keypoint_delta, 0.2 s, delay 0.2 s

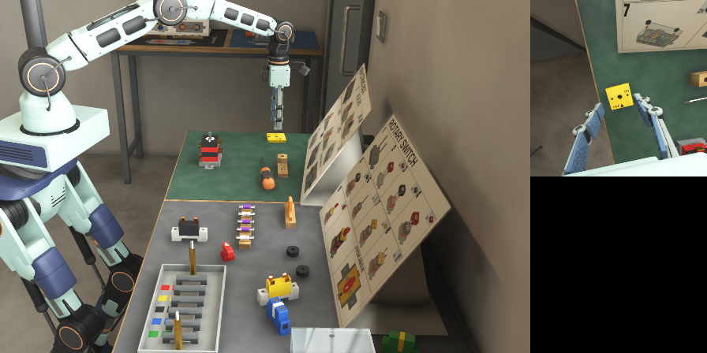R 51 614 1630, 0 100 0, 9 0 -100, 66. Base. Camera 681, 1 45 89, 100 -2 0

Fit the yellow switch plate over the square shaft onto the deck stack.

R500533498501500500500500500
